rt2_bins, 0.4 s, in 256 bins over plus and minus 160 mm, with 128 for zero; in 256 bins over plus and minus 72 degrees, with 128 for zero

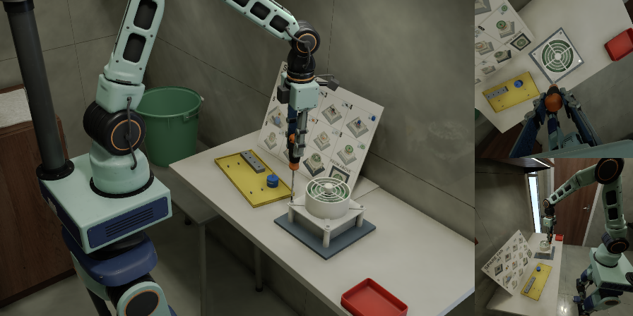R 436 -158 259, -1 0 -100, -34 -94 0, 32. Base. Camera -381 -992 955, 51 67 -54, 80 -61 0

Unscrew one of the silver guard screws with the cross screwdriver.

0 128 128 123 128 128 129 255 128 128 128
